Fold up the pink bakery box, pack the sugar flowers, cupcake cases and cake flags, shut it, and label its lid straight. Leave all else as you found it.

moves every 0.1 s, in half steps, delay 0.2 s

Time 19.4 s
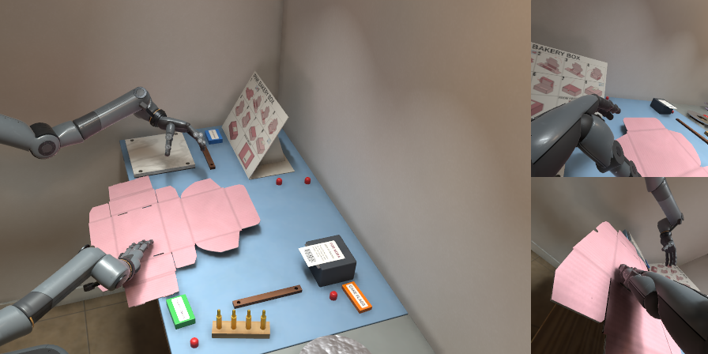C537 R417805530537590525487479597030t558603574i534645594m506653601r478644597e349750428 L440760631530557424405510471096t517513622i529393623m506393625r482393621e334739606

R516520501504502465500i500498502
R517520503505504463500i500497502m500491508
R517518503504504467500i500496503
R514514500498504482500i499496504m500491509
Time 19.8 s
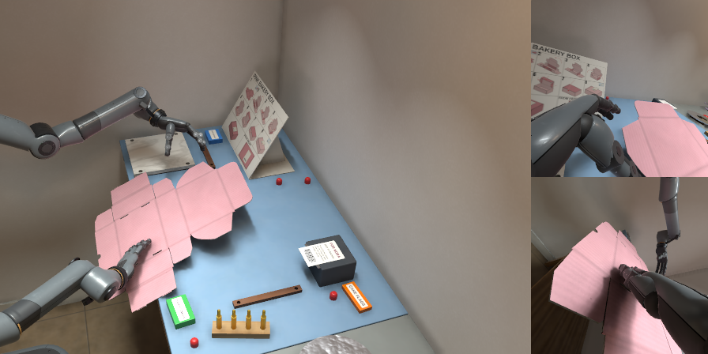C537 R420807531559574532481474595030t558603574i534645594m506653601r478644597e344752427 L440760631530557424405510471096t517513622i529393623m506393625r482393621e334739606

hold
Ri500500501m500492509
Ri500499501m500490510
Ri500498502
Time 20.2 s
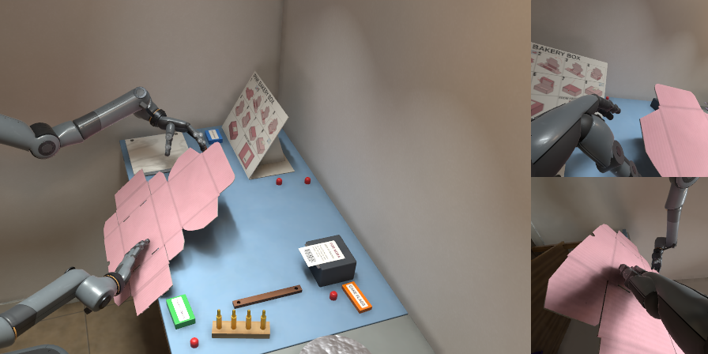C537 R421807531568565535478473594029t558603574i533643595m506653600r478644597e343752427 L440760631530557424405510471096t517513622i529393623m506393625r482393621e334739606

Ri500497503m500490511
Ri500499502m500490511 L507510493
Ri500499502 L517530469
Ri500498503 L528548446
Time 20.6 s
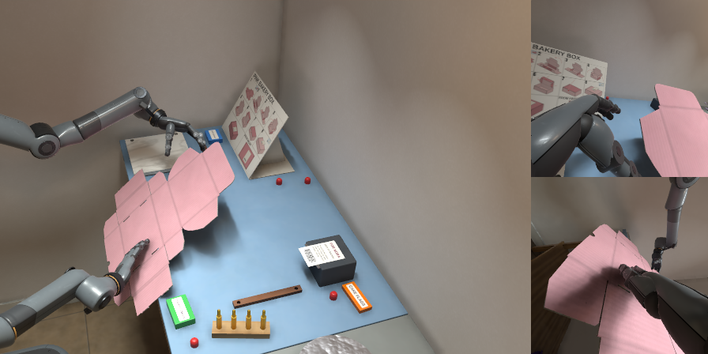C537 R421807531568565535478473594028t558603574i533643595m506653601r478644597e343752427 L440760631530557424405510471096t517513622i529393623m506393625r482393621e334739606

Ri499497504 L532556436
L531554435e500518472
L528554435e491516486
R508508500492504503500 L527546445e494508492
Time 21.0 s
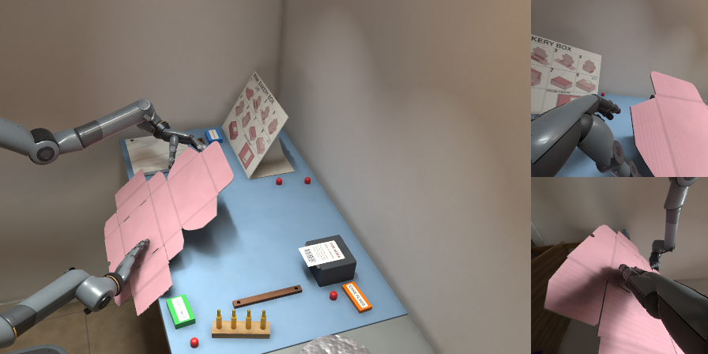C537 R421807531568565535478473594028t558603574i533642597m506654601r478644597e343752427 L445769619530557423405510471096t517513622i529393623m506393625r482393621e334743599

R510502501489504514500 L522526472e504498496
R513498501485504524500 L518506493e511490500
R516494501483504528500i500499501 L516498504
R518494504483506528500m500489510 L516500507
